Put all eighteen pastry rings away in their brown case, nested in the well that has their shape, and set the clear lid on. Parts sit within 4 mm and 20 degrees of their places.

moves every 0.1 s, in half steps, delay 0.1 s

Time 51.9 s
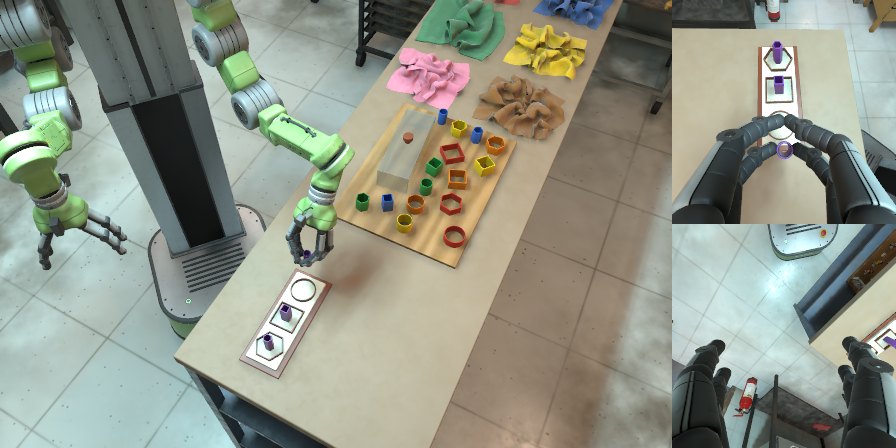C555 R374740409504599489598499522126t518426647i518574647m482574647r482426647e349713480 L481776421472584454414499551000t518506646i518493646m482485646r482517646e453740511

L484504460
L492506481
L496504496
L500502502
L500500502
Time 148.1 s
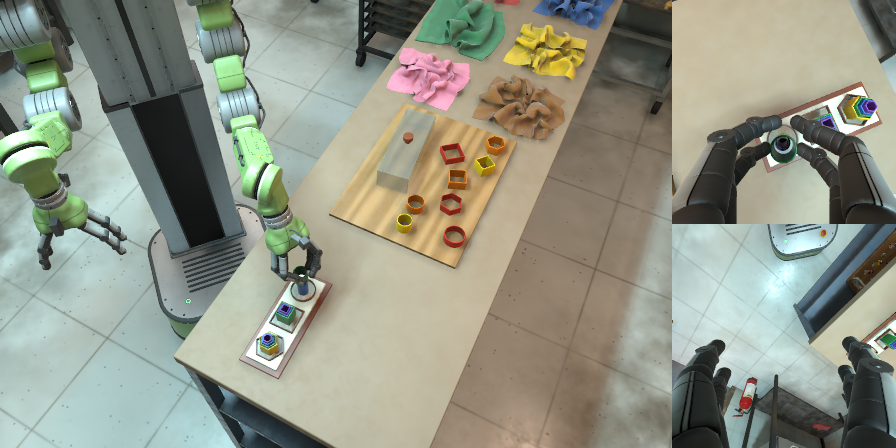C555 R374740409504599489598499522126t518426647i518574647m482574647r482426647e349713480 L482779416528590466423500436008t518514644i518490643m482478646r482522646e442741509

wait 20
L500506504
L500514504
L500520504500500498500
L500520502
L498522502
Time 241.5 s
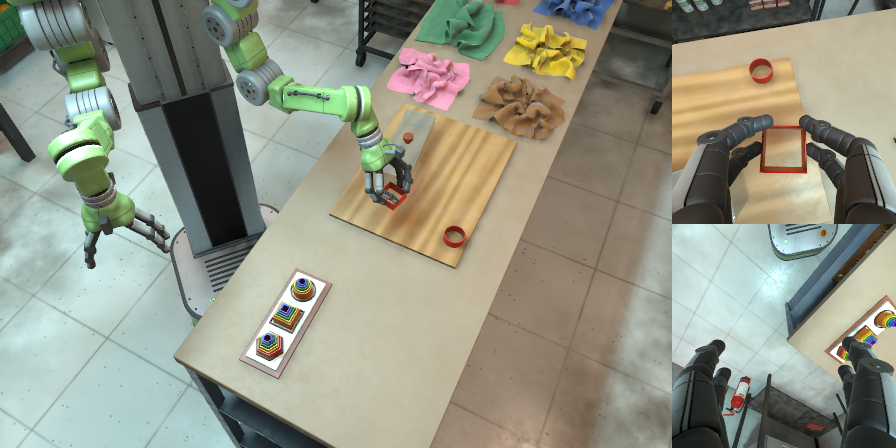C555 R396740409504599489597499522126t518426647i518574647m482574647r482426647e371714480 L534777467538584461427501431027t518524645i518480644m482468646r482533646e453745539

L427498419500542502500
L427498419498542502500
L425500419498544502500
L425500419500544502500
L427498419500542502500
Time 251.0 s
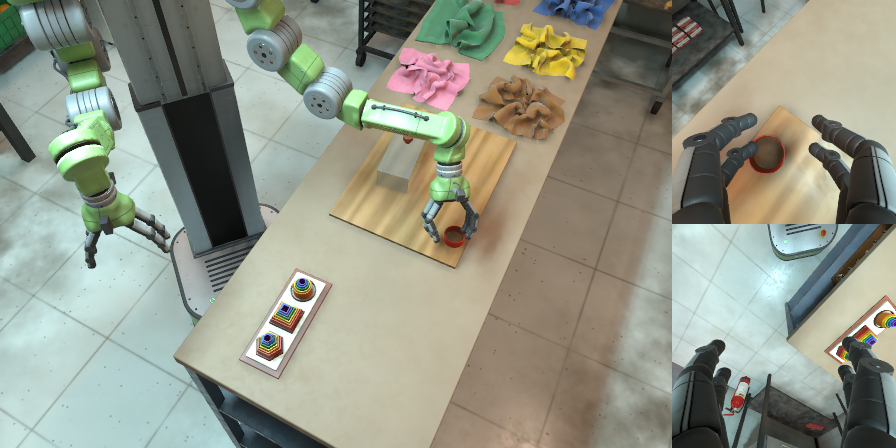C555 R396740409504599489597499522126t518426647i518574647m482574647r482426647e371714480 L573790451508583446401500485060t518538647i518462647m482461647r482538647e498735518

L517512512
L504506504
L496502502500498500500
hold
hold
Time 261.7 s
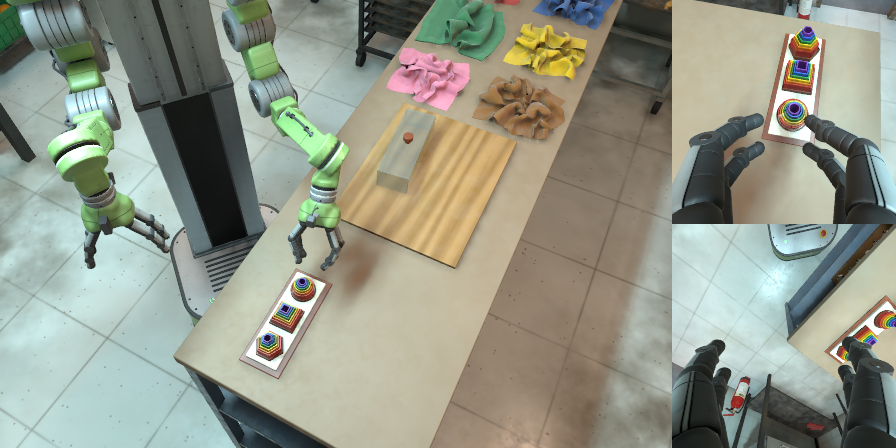C555 R396740409504599490597499522126t518426647i518574647m482574647r482426647e371714480 L490782433485583446404500527041t518528646i518471646m482471646r482529646e459746532

L564492596502488500500t500498500i500502500m500502500r500497500
L561492598502486500500t500494498i500509498m500509498r500492498
L561490598500486498500t500499500i500501500m500501500r500499500
L563490598500488498500i500499501m500499501
L563490598502488500500t500503501
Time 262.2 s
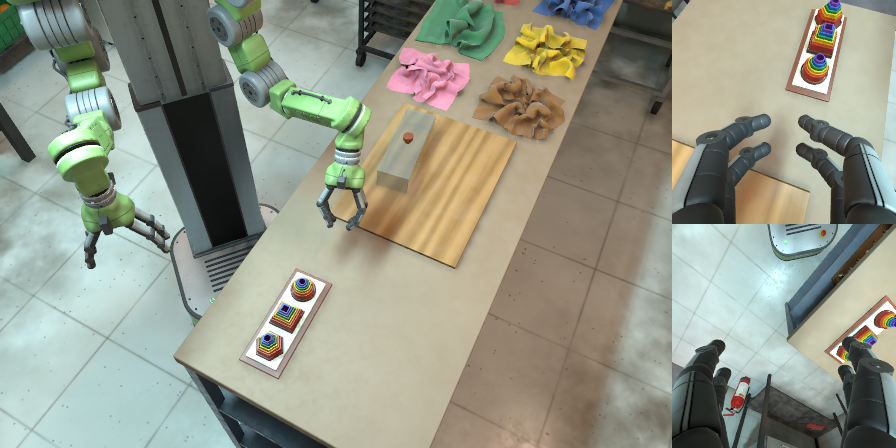C555 R396740409504599490597499522126t518426647i518574647m482574647r482426647e371714480 L507780458491583445401500516030t518523646i518477645m482477645r482523646e453745539

L563490598502486500500
L563492598502486500500
L563492598502488498500
L563492598502488498500e519502490
L563490598502486500500
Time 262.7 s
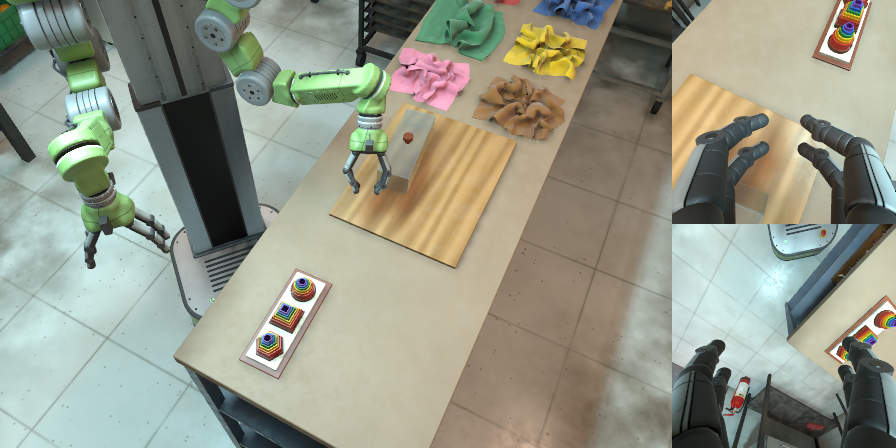C555 R396740409504599490597499522126t518426647i518574647m482574647r482426647e371714480 L523777482497583445400500506035t518526647i518475647m482475647r482525646e454744537

L561490598502486500500
L563488598502488500500
L563490598502488500500
L561490598502488500500
L558494591502488498500
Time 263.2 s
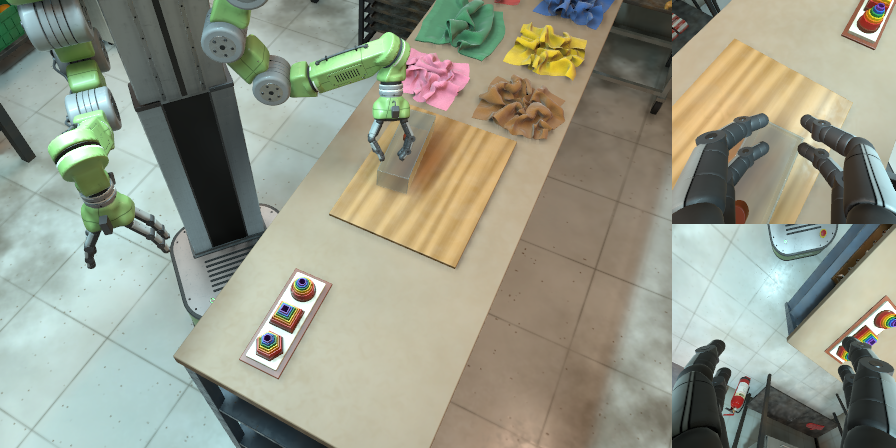C555 R396740409504599489597499522126t518426647i518574647m482574647r482426647e371714480 L539775507503583445400500494035t518526647i518475647m482475647r482525646e465741538

L551498580502488498500
L537504561
L524508541500494500500
L510510521
L503506508
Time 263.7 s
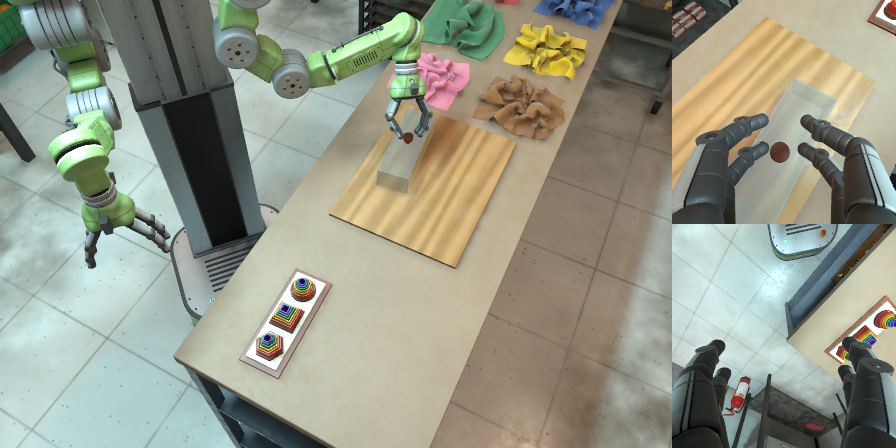C555 R396740409504599489597499522126t518426647i518574647m482574647r482426647e371714480 L550775523507583445401500487035t518526647i518475647m482475647r482525646e472740541

hold
hold
hold
L498500502
hold
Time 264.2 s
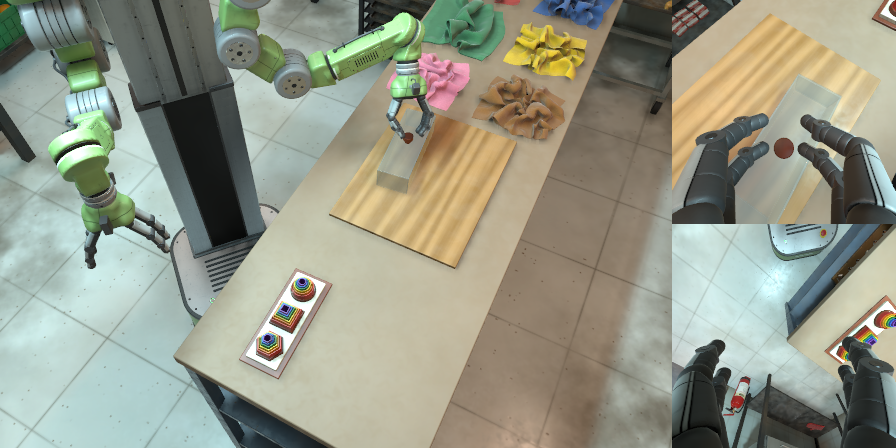C555 R396740409504599489597499522126t518426647i518574647m482574647r482426647e371714480 L550776523507584446401500487035t518526647i518475647m482475647r482525646e472741541

L498504502
L498512502
L498520502
L498522502
L498520502t500495500i500506500m500506500r500495500
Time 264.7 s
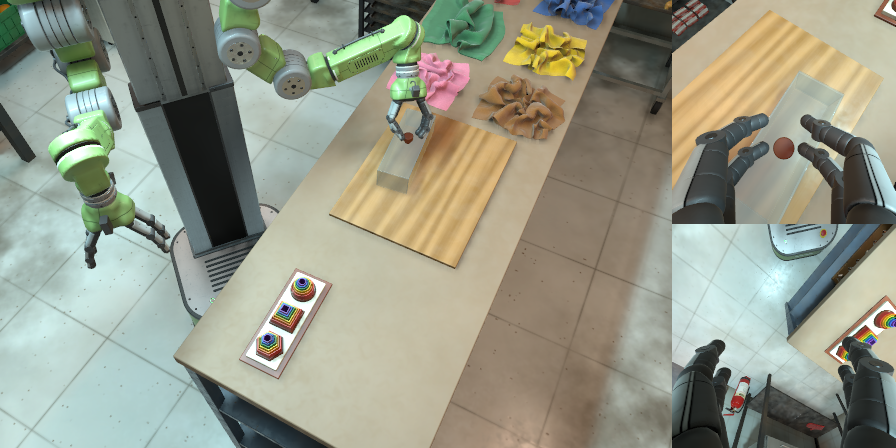C555 R396740409504599489597499522126t518426647i518574647m482574647r482426647e371714480 L550779523507584446401500487035t518526647i518475647m482475647r482525646e472742541

L498512500t500489500i500511500m500511500r500490500
L498506500t500488500i500512500m500512500r500489500
Lt500499499i500503499m500503499r500498499
Lt500500498i500504497m500507496r500493497
Lt500497497i500507495m500512494r500488495
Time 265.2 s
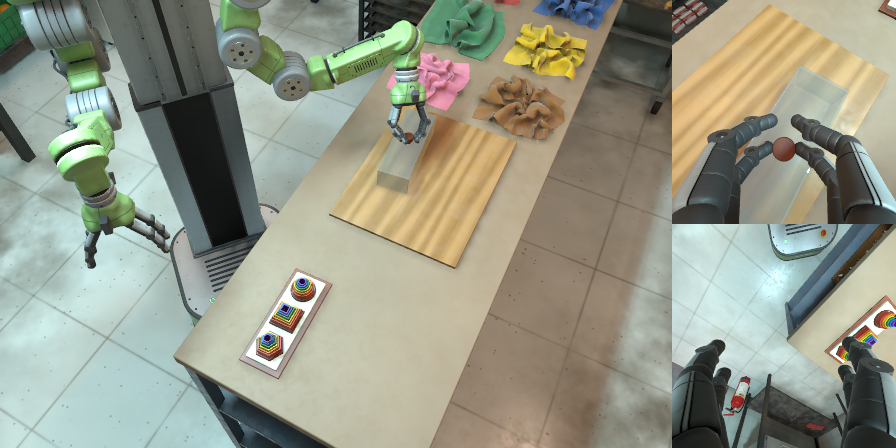C555 R396740409504599489597499522126t518426647i518574647m482574647r482426647e371714480 L550782523507584446401500487016t518516646i518485646m482480647r482520647e472742540

L498500502i500508497m500513495
Lr500488496
Lm500512496
hold
hold
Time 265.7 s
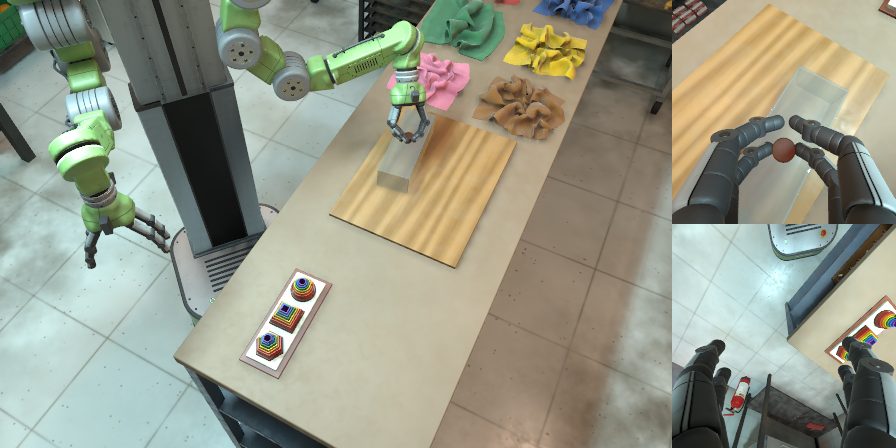C555 R396740409504599489597499522126t518426647i518574647m482574647r482426647e371714480 L550782523507584446401500487003t518512643i518493643m482481646r482519646e471742540

L496498502
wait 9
L494478495
L488456483e496496496
L477446455
L464454429500502500500
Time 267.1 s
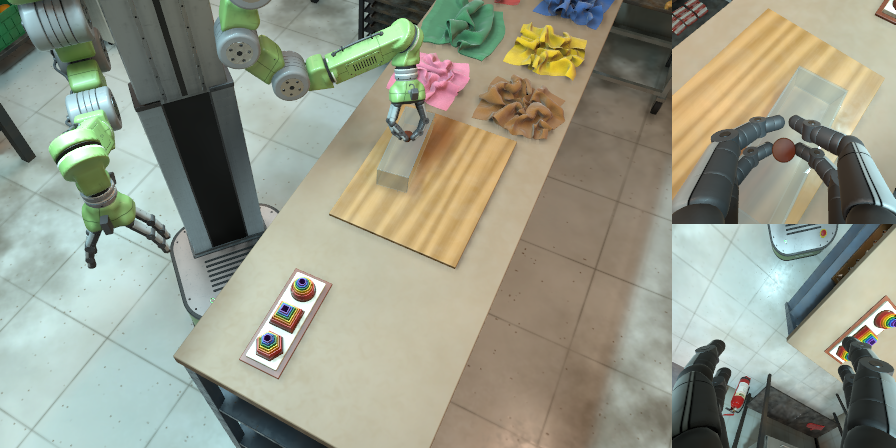C555 R396740409504599489597499522126t518426647i518574647m482574647r482426647e371714480 L549777520508584446401500487003t518512643i518493643m482481646r482519646e469742539

L454468412
L452478406500502500500
L451484404
L451486404498502500500
L450486406
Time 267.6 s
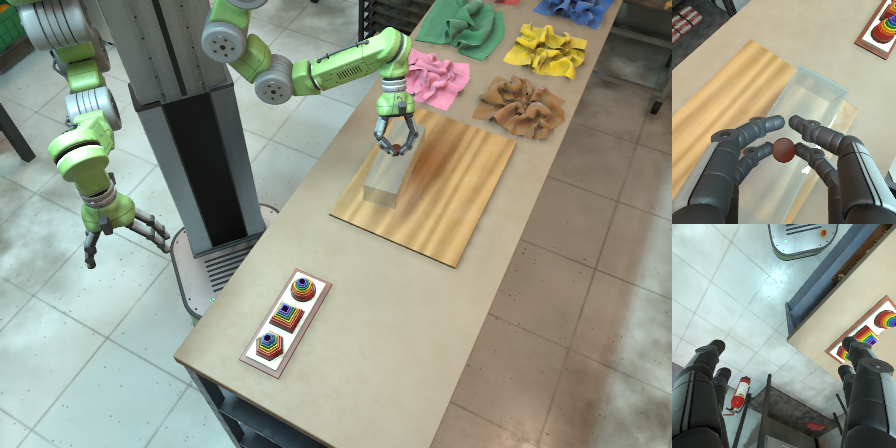C555 R396740409504599489597499522126t518426647i518574647m482574647r482426647e371714480 L537770497507584447401500488003t518512643i518493643m482481646r482519646e459742536

L448486406498502500500
L446488405498502500500
L446488405498504500500e494508501
L446486407
L444486407
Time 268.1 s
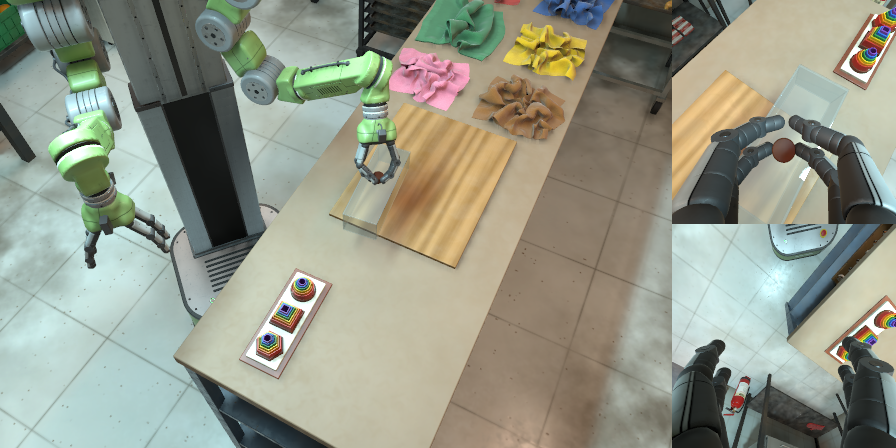C555 R396740409504599489597499522126t518426647i518574647m482574647r482426647e371714480 L524768472506584446401501490003t518512643i518493643m482481646r482519646e456743537

L442488409
L442486409498502500500
L440484409
L438486410500502502500
L435488412500502502500
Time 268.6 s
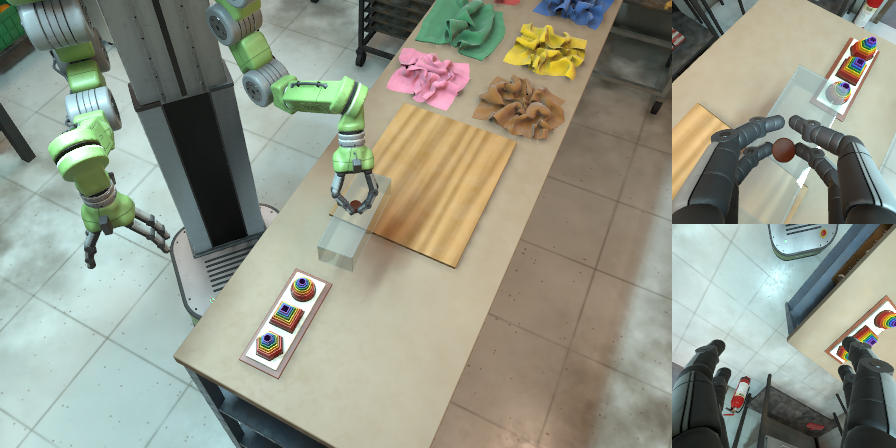C555 R396740409504599489597499522126t518426647i518574647m482574647r482426647e371714480 L509765448506584446400501491003t518512643i518493643m482481646r482519646e459742533

L435486414
L435486414498502500500
L433486414498504500500e512498449
L433486416e509498443
L433486418
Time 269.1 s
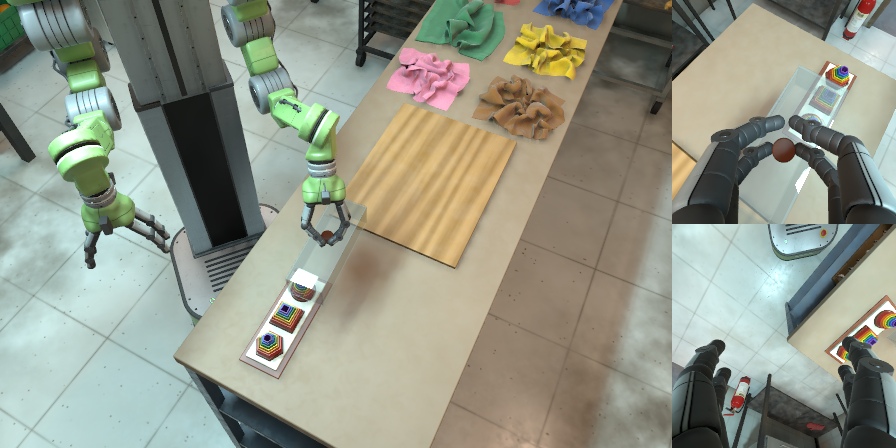C555 R396740409504599489597499522126t518426647i518574647m482574647r482426647e371714480 L493762425504584446400501493003t518512643i518493643m482481646r482519646e462741521

L431486418
L431488420500502500500
L432496424
L441508433498502500500
L459520453
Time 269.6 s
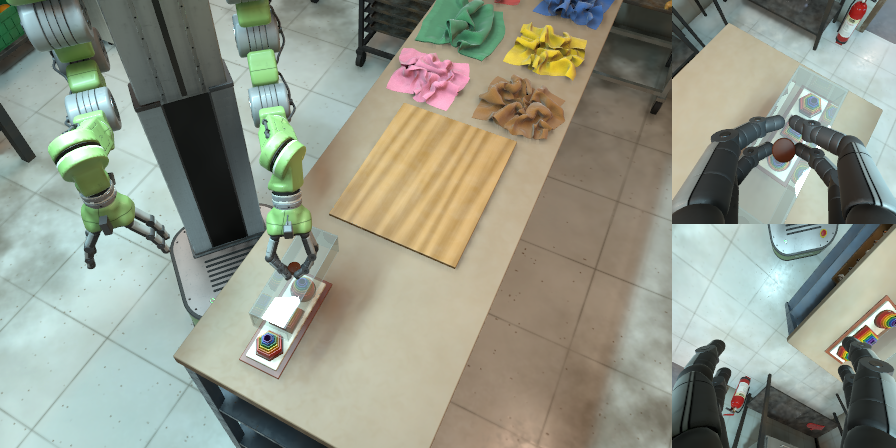C555 R396740409504599489597499522126t518426647i518574647m482574647r482426647e371714480 L475761403504584446400501494003t518512643i518493643m482481646r482519646e460737506

L477526475
L491520493
L498510500
hold
hold
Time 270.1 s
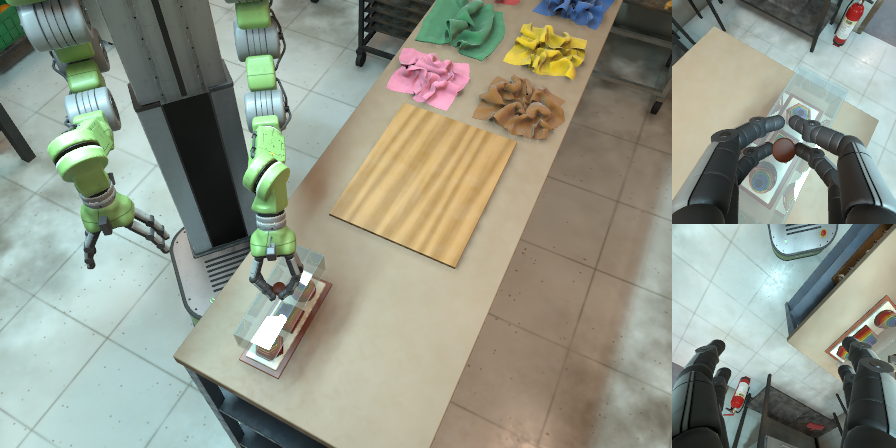C555 R396740409504599489597499522126t518426647i518574647m482574647r482426647e371714480 L470766398504584446400501494003t518512643i518493643m482481646r482519646e459738505

hold
hold
hold
hold
hold
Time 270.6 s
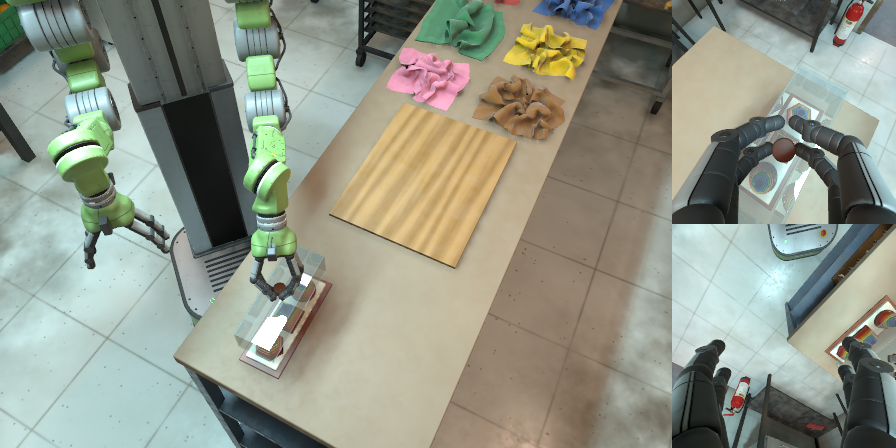C555 R396740409504599490597499522126t518426647i518574647m482574647r482426647e371714480 L471766398504584445400501494003t518512643i518493643m482481646r482519646e459738505

hold
hold
hold
hold
hold
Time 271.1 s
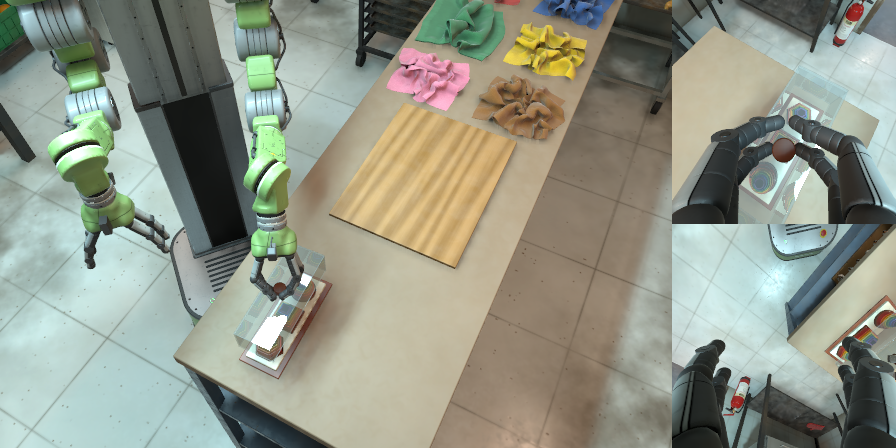C555 R396740409504599489597499522126t518426647i518574647m482574647r482426647e371714480 L471766398504584445400501494003t518512643i518493643m482481646r482519646e459738505

hold
hold
hold
hold
hold
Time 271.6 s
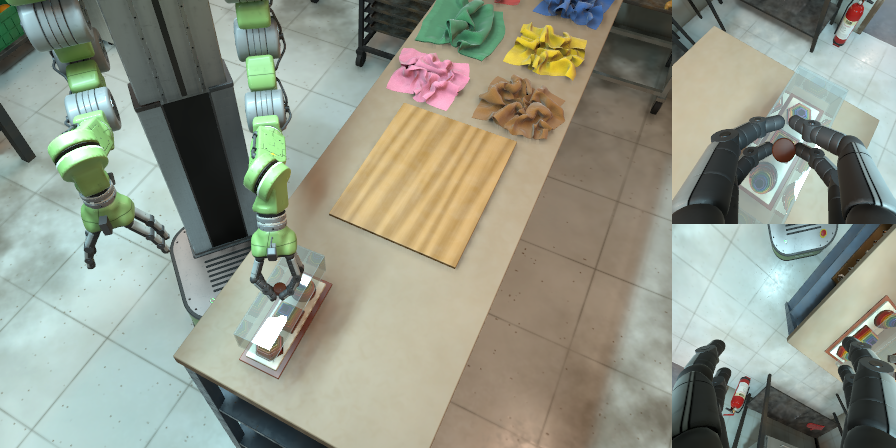C555 R396740409504599489597499522126t518426647i518574647m482574647r482426647e371714480 L471766398504584445400501494003t518512643i518493643m482481646r482519646e459738505

hold
hold
hold
L502514502502502500500
L502528502502504500500
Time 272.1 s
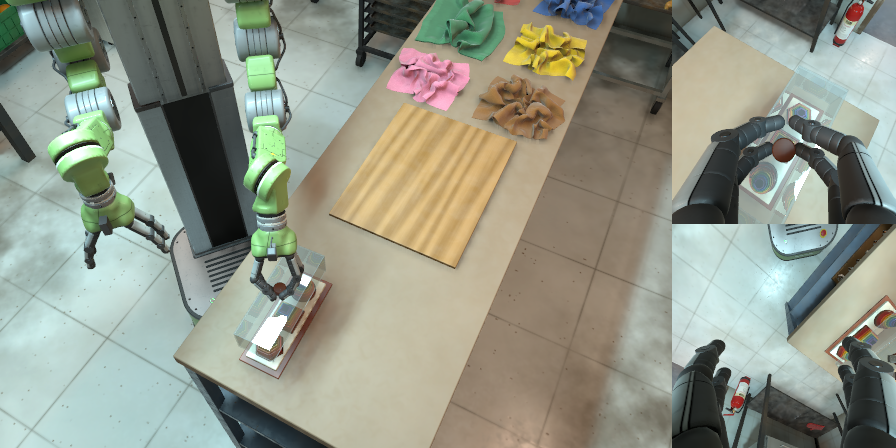C555 R396740409504599489597499522126t518426647i518574647m482574647r482426647e371714480 L471766398504584445400501494003t518512643i518493643m482481646r482519646e459738505

L502536502
L502534502
L500536504
L500532504
L500528504
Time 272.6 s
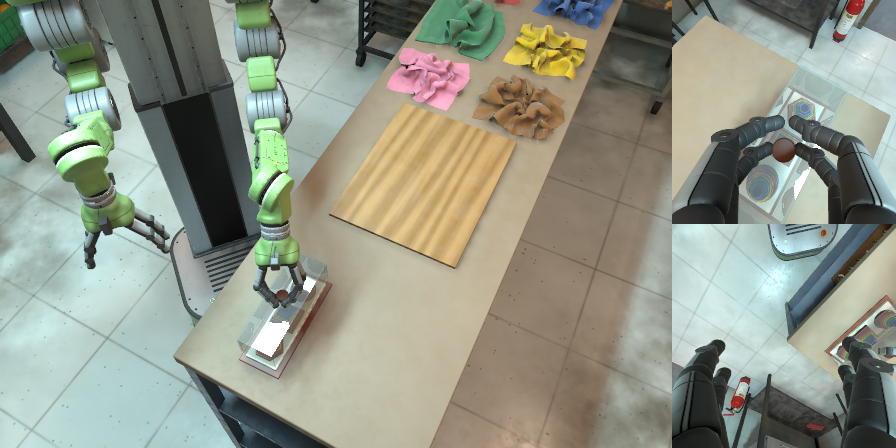C555 R396740409504599489597499522126t518426647i518574647m482574647r482426647e371714480 L471776398503584446400500496003t518512643i518493643m482481646r482519646e459740506

L500520502500500500500
L500516502
L500512502
L500510504
L500506502
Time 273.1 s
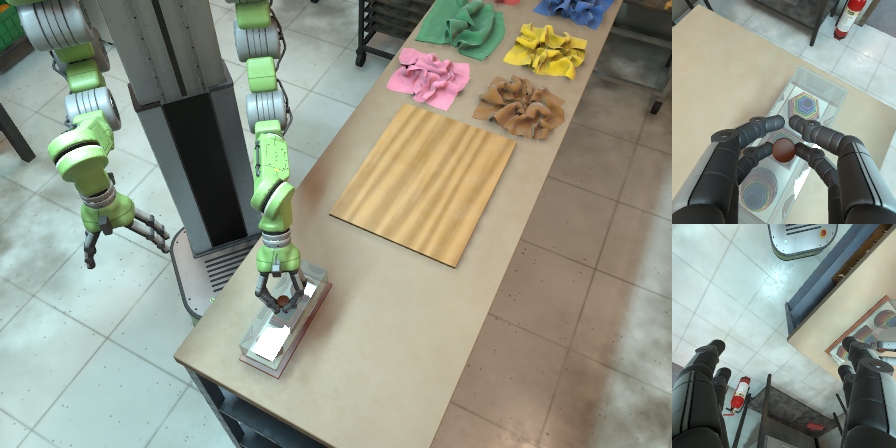C555 R396740409504599489597499522126t518426647i518574647m482574647r482426647e371714480 L471781398503584446400500496003t518512643i518493643m482481646r482519646e459741507

L500506504
L500504502
hold
hold
hold
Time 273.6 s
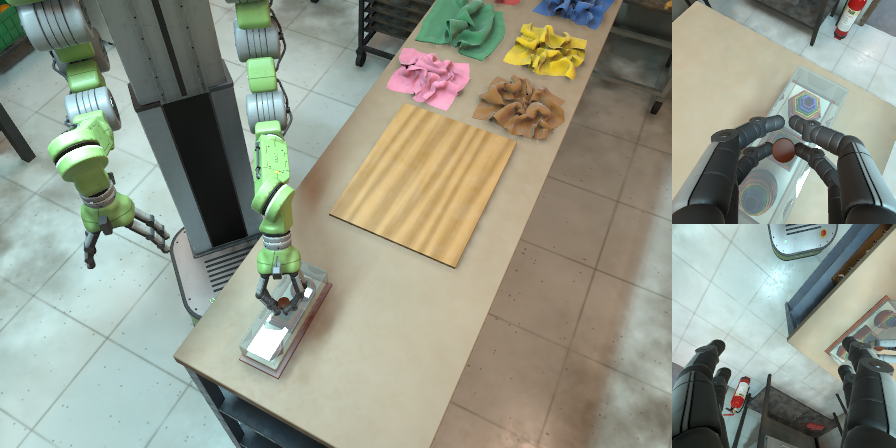C555 R396740409504599489597499522126t518426647i518574647m482574647r482426647e371714480 L471783398503584446400500496003t518512643i518493643m482481646r482519646e459741507

hold
hold
L502498504
hold
hold
L500498502
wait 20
Li500499500
Lt500503501i500496501m500508497r500492497
Lt500509502i500487503m500500499r500500499
Lt500514503i500482504m500493501r500507501
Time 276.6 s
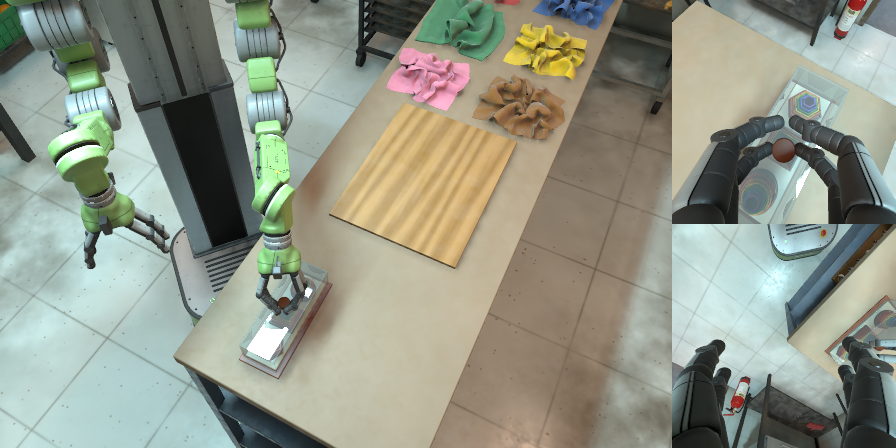C555 R396740409504599489597499522126t518426647i518574647m482574647r482426647e371714480 L471783398503584446400500496007t518514644i518491643m482481646r482520646e459741507

Li500484503m500492501r500508501
Lm500493501r500507501
Lm500497500r500503500
Lt500501500
L500496502
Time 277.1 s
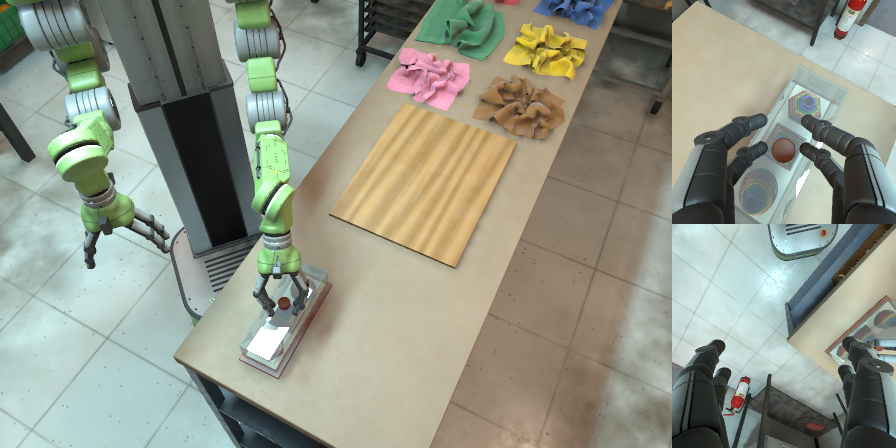C555 R396740409504599489597499522126t518426647i518574647m482574647r482426647e371714480 L471783398503584446400500496038t518527647i518473647m482473647r482527647e459741507

L500480504
L499458508
L497440528
L494434550
L491442576
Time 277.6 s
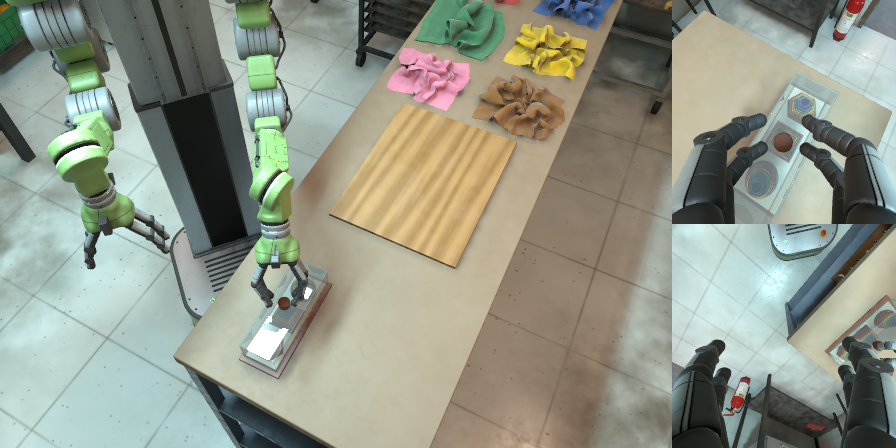C555 R396740409504599490597499522126t518426647i518574647m482574647r482426647e371714480 L471772403503584446400500496038t518527647i518473647m482473647r482527647e459740510

L489460593
L489476597e491516576
L490484589
L492492570
L494496550
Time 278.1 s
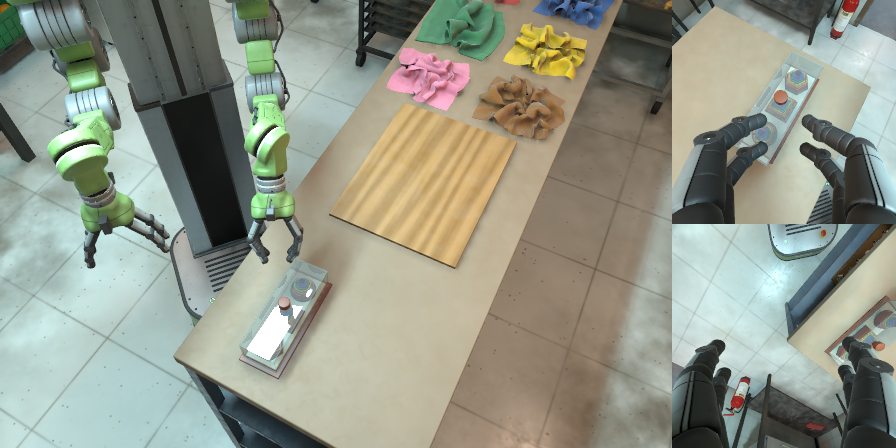C555 R396740409504599489597499522126t518426647i518574647m482574647r482426647e371714480 L468765424503584446400501496038t518527647i518473647m482473647r482527647e457743529

L497498528
hold
hold
hold
hold
